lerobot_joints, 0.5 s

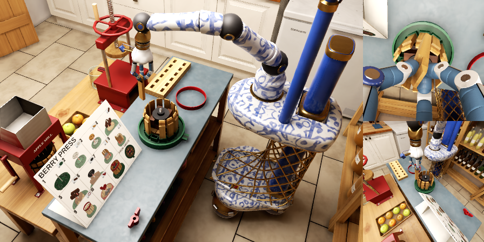R joints -51 44 -40 62 30 79 128, 558 311 305, 5 9 -99, -38 -92 -10, 4, tips 0 -14 147, 5 5 146, -7 5 146. Torso joints 579. Base. Camera -34 1184 1164, 28 -61 -74, -90 -43 1
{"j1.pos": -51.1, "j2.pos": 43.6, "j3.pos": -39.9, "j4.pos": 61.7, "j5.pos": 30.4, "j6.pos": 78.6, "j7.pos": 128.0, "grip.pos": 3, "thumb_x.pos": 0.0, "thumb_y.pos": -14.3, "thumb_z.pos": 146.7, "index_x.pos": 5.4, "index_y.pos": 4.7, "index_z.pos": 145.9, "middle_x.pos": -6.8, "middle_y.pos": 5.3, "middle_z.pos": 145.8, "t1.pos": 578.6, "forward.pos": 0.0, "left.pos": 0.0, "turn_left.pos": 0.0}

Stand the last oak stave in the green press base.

{"j1.pos": -61.6, "j2.pos": 43.2, "j3.pos": -35.7, "j4.pos": 61.4, "j5.pos": 28.0, "j6.pos": 77.5, "j7.pos": 127.6, "grip.pos": 0, "thumb_x.pos": 0.0, "thumb_y.pos": -3.7, "thumb_z.pos": 141.9, "index_x.pos": -1.6, "index_y.pos": -3.3, "index_z.pos": 140.9, "middle_x.pos": 1.2, "middle_y.pos": -2.7, "middle_z.pos": 140.8, "t1.pos": 578.7, "forward.pos": 0.0, "left.pos": -0.1, "turn_left.pos": 0.0}
